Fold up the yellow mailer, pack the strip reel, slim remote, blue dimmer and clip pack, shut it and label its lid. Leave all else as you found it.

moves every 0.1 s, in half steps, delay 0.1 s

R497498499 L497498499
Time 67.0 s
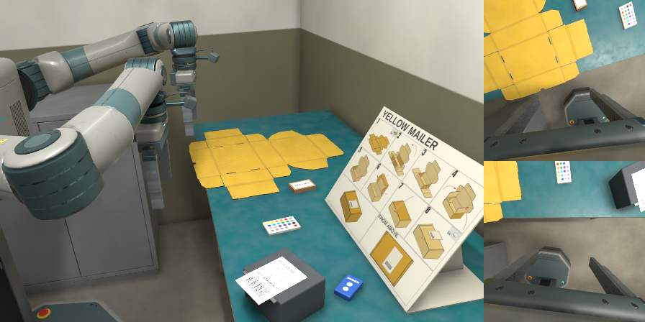C526 R451616450500600500504500400128e436560368 L459609536500600500504500400128e419555610

R497494499 L497494499
R497482499e501486502 L497482499e502486499
R498464501e501468502 L498464501e502468499
R498446501e501450502 L498444501e501450497
R498438501e501448502 L498438501e503448497
R497438499e501446502 L497436499e503446497
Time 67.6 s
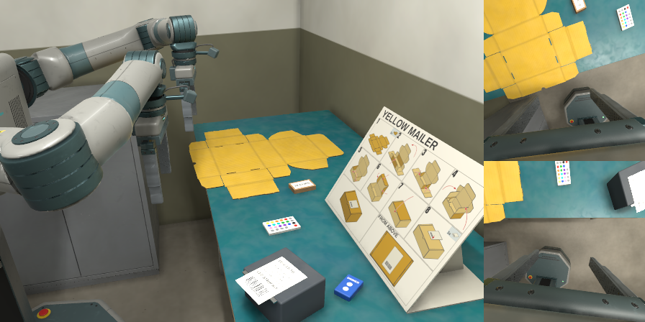C526 R451610450500600500504500400128e436553368 L459603536500600500504500400128e419548610

R497438499e501446502 L497440499e503446497
R497444499e501448502 L497444499e503448497
R497448499e501452502 L497448499e503452497
R497450499e501456502 L497450499e503454497
R498454501e501458502 L497452499e503456497
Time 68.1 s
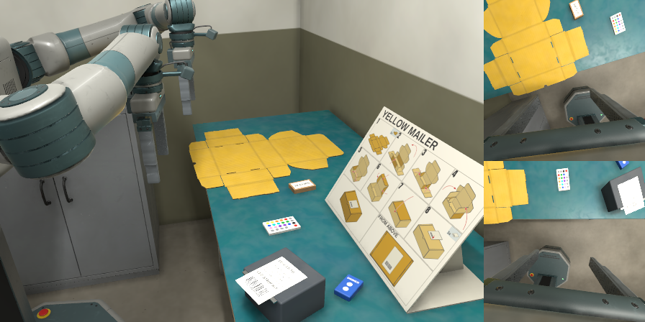C526 R451598450500600500504500400128e436542368 L459592536500600500504500400128e419537609

R498456501e501460502 L498456501e504460499
R498464501e503462501 L498462501e504462499
R497476499e502474499 Le504474499
R497488499 L497488499
hold
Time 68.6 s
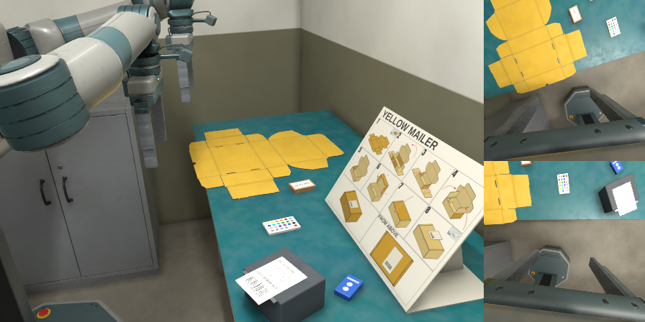C526 R451591450500600500504500400128e436534368 L459584536500600500504500400128e419530610

hold
R497458499 L473508491
R497418499 L446524482
R498384501 L427544477
R496382501e491424510 L429552478
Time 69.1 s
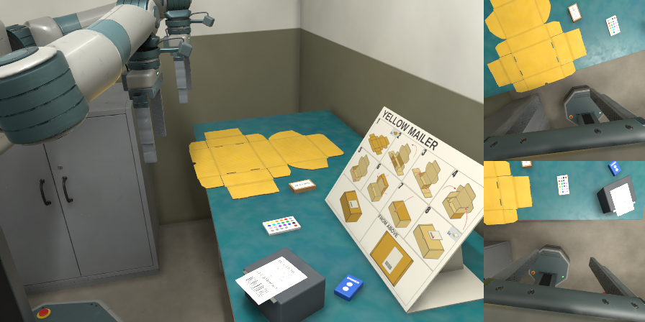C526 R451584450500600500504500400128e435529368 L454587534500600500504500400128e419531611

R496414501e490436508 L451540485
L473522491
hold
hold
hold
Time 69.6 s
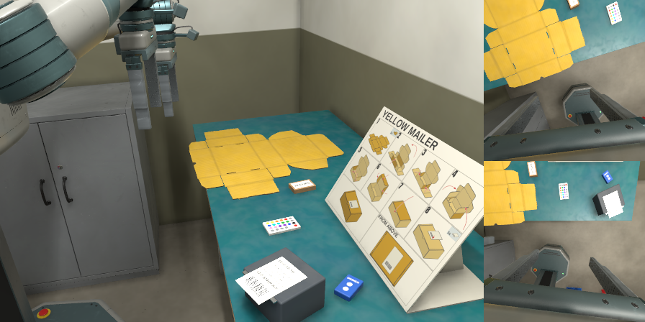C526 R451571451500600500504500400128e434521369 L446593532500600500504500400128e418534611

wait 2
R497498499
R495496498 L497496499
hold
L496496500
hold
